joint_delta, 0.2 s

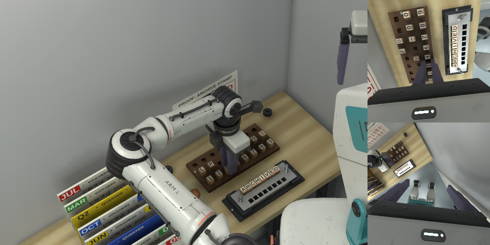R joints 145 0 -119 52 149 -107 46, 440 -32 1188, 0 0 -100, 0 -100 0, 128. L joints 110 52 -121 101 100 -73 -7, 467 286 813, 0 -1 -100, -77 -64 1, 16. Torso joints 269. Camera -490 200 2149, 63 13 -76, 10 -99 -9

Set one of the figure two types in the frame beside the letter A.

R501501500502500500501500 L522506514505514470499484
